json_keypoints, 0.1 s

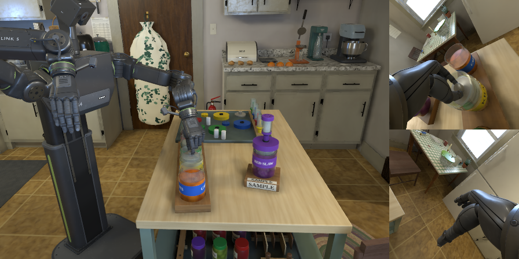R 478 -309 1185, 0 0 -100, 79 -62 0, 81, tips 13 -10 103, 18 89 104, 3 90 105, -11 90 102, -24 88 86. L 610 19 984, 0 0 -100, -82 58 0, 9, tips 13 -23 104, 13 -51 106, 5 -38 53, -8 -35 48, -18 -34 43. Base. Camera 1117 -711 1447, -51 76 -39, 84 55 -2
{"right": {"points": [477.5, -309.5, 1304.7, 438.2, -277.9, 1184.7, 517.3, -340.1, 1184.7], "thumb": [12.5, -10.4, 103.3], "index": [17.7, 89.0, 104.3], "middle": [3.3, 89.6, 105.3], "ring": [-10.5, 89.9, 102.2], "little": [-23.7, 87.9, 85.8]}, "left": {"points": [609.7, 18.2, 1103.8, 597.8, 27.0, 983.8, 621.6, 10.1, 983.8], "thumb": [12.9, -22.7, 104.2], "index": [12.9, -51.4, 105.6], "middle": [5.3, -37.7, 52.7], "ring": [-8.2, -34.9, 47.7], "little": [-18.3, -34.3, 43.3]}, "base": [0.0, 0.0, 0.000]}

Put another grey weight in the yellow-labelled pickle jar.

{"right": {"points": [477.5, -309.1, 1304.7, 438.2, -277.8, 1184.7, 517.3, -339.9, 1184.7]}, "left": {"points": [610.6, 18.3, 1104.2, 598.1, 27.2, 984.3, 622.1, 9.8, 984.1], "thumb": [12.8, -21.7, 104.2], "index": [12.9, -52.3, 105.5], "middle": [5.3, -37.7, 52.6], "ring": [-8.3, -34.6, 47.4], "little": [-18.1, -33.8, 43.4]}}
